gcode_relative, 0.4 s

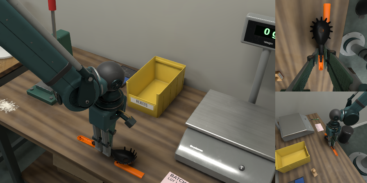R 661 257 40, -8 9 -99, -72 -69 0, 20. Camera 605 -469 825, 18 77 -61, 97 -22 0

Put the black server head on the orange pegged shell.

G91 G1 X0.3 Y0.3 Z-4.1 A0.0 B0.0 C0.0 S0.0
